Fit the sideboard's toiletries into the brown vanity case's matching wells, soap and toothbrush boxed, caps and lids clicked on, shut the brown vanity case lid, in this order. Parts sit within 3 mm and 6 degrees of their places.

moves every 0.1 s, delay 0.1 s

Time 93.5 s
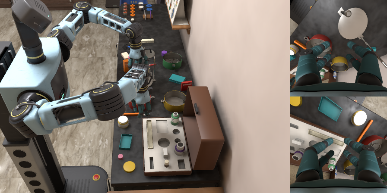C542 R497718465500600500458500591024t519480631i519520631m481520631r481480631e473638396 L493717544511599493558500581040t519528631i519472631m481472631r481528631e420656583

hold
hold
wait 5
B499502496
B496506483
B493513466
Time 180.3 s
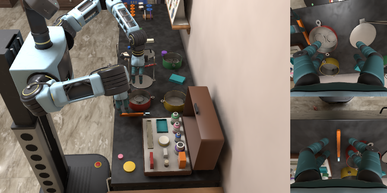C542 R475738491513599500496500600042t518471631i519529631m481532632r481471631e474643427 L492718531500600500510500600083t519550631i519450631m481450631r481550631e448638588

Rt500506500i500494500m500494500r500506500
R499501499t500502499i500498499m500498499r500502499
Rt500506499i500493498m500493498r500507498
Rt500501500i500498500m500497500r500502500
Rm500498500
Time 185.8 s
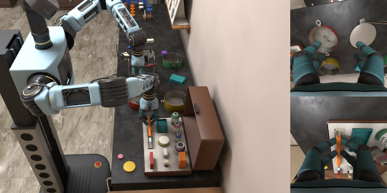C542 R506736468501599486600500504006t518489631i519512631m481512631r481489631e474645415 L492718531500600500510500600083t519550631i519450631m481450631r481550631e447638588

hold
R499500500500500500500
hold
hold
R499499499
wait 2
R499500499
R499502499501500500500
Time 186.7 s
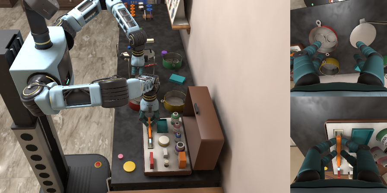C542 R506738467501599486600500504006t518489631i519512631m481512631r481489631e475646416 L492718531500600500510500600083t519550631i519450631m481450631r481550631e447638588

R499504499
R499505499
R499505499
R499504500
R499503500
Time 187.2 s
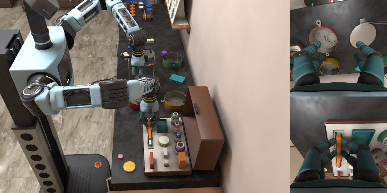C542 R506739467500599487600500504006t518489631i519512631m481512631r481489631e475647415 L492718531500600500510500600083t519550631i519450631m481450631r481550631e447638588

hold
R499500499
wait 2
Rt500504498i500492496m500492496r500507497
Rt501500500i500501500m500501500r500501500
Rt500498500i500502500m500502500r500498500
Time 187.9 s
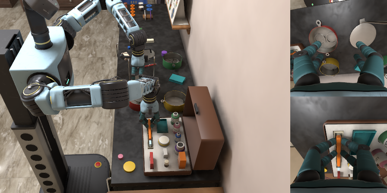C542 R506740467500599487600500504007t518489631i519512631m481512631r481489631e475648416 L492718531500600500510500600083t519550631i519450631m481450631r481550631e447638588

Rt500496500i500504500m500504500r500496500
Rt500489500i500510500m500510500r500489500
Rt500488500i500511500m500511500r500489500
Rt500492500i500508500m500508500
hold
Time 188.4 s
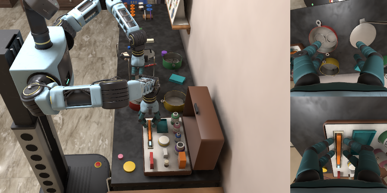C542 R506740467500599487600500504026t519479631i519521631m481521631r481480631e475648416 L492718531500600500510500600083t519550631i519450631m481450631r481550631e447638588

Ri500501500
hold
R499497499
R499492499
R498484498500497500500
R498475496499492500500e496485495
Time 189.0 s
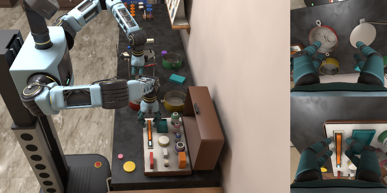C542 R506739467500599487600500504033t519476631i519525631m481525631r481476631e475647415 L492718531500600500510500600083t519550631i519450631m481450631r481550631e447638588

R498470493498486499500e494480493 L499497496
R497469491498481499500 L501492491
R497472490497478499500 L503483481
R497475489497477500500 L506473468
R497479489497476500500 L508465458
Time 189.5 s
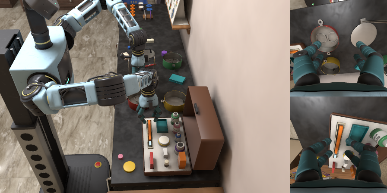C542 R506728465505599485597499524033t519476631i519525631m481525631r481476631e472640411 L493716528500600500510500600083t519550631i519450631m481450631r481550631e449637586

R497481489497476499500 L509460451
R497482490497476499500 L509458450
R496482490497476499500e492488489 L509459451
R496483490497476499500 L508465459
R496484491498476498500 L505474470
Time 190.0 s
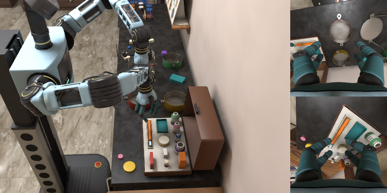C542 R505720461511598484583500556033t519476631i519525631m481525631r481476631e469635406 L497700509500600501510499600083t519550631i519450631m481450631r481550631e456630572

R497484491498477498500 L503484482
R497484492498476498500
R497484491498476498500
R497484491498476498500
R497484491498476498500e488492483
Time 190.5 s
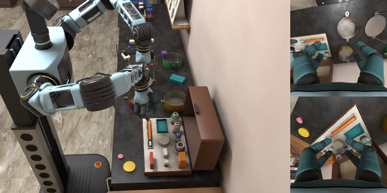C542 R504713457520597486558500582033t519476631i519525631m481525631r481476631e465631399 L499693501500600500510500600083t519550631i519450631m481450631r481550631e458628565

R497484491498476497500e488494482
R497484491499476497500e487495481
R496483490499477497500
R497483490499477498500
R497482489499476498500
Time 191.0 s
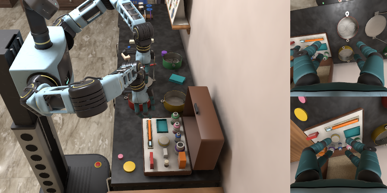C542 R504706453528596493526500597033t519476631i519525631m481525631r481476631e460629390 L499693501500600500510500600083t519550631i519450631m481450631r481550631e458627565

R496482489499476498500
R496480488500476497500
R496479487500477497500
R496477485500477497500
R497478486500481498500
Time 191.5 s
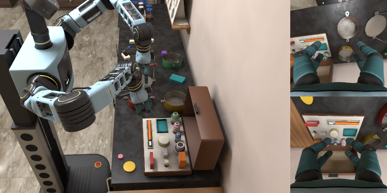C542 R503698448532595503490500600033t519476631i519525631m481525631r481476631e452631379 L499693501500600500510500600083t519550631i519450631m481450631r481550631e458627565

R497482489500485498500
R498488493500491499500
hold
hold
hold
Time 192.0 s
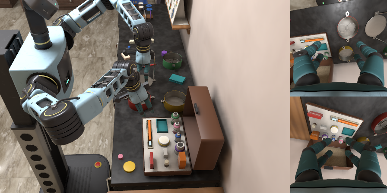C542 R502691444533594510470500595033t519476631i519525631m481525631r481476631e446634372 L499693501500600500510500600083t519550631i519450631m481450631r481550631e458627565

hold
hold
hold
R499499502e500496502
hold
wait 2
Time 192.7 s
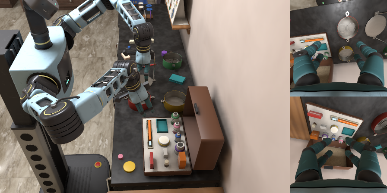C542 R502691444533594510470500595033t519476631i519525631m481525631r481476631e445633372 L499693501500600500510500600083t519550631i519450631m481450631r481550631e458628565

hold
B500501501
B499509508
B497524521
R498499504 B495540535
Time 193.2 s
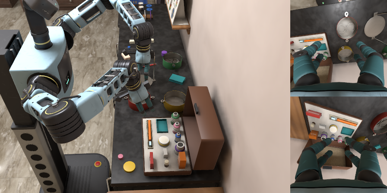C542 R502692446533594511469499595033t519476631i519525631m481525631r481476631e446633374 L499693503500600501508499600083t519550631i519450631m481450631r481550631e457628567

B494550543
B494552545
B495546541
B496534531
R500501491 B498517516
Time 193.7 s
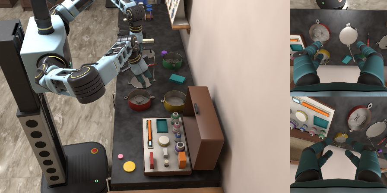C542 R501691491531594514455501589033t519476631i519525631m481525631r481476631e456633406 L489693546500600499494501600083t519550631i519450631m481450631r481550631e440628599

B500511509
B501518516
B502535530
B503547541
B503553545
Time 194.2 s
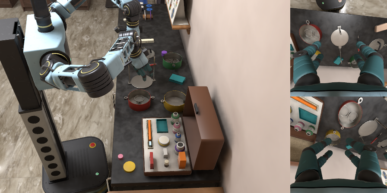C542 R500692506529594519449499586033t519476631i519525631m481525631r481476631e460633423 L484693561500600501486499599083t519550631i519450631m481450631r481550631e431628613

B503550542
B502539532
B501522518
B501510510
B504514514
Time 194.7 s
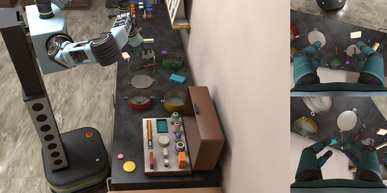C542 R495691543528594520439501580033t519476631i519525631m481525631r481476631e466633454 L472693596500600499475501597083t519550631i519450631m481450631r481550631e413627640

B508529527
B511545539
B512552545
B512551544
B510541536
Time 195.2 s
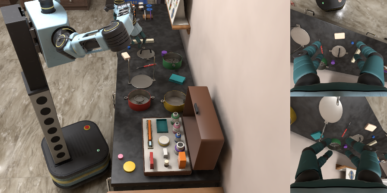C542 R491692576525594523430501572033t519476631i519525631m481525631r481476631e472632482 L462693626500600499464501593083t519550631i519450631m481450631r481550631e399628660

B506526523
hold
hold
hold
hold
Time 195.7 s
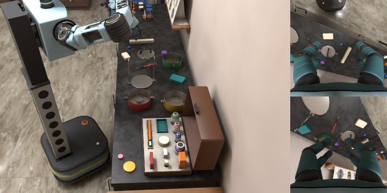C542 R487691589523594525427500568033t519476631i519525631m481525631r481476631e473633499 L456692637500600500459500591083t519550631i519450631m481450631r481550631e389627673

hold
hold
hold
hold
hold
